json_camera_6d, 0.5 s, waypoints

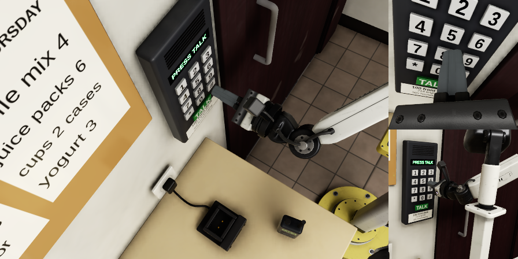R 48 -73 697, -81 -49 32, 46 -87 -17, 0. Camera 1025, -12 -39 -91
{"arm": {"position": [0.048, -0.073, 0.697], "rotation": [-0.362, -0.012, -0.932, 0.465, -0.869, -0.170], "gripper": 0.000}}

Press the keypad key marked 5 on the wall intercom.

{"arm": {"position": [0.015, -0.091, 0.709], "rotation": [-0.357, -0.009, -0.934, 0.459, -0.873, -0.167], "gripper": 0.000}}
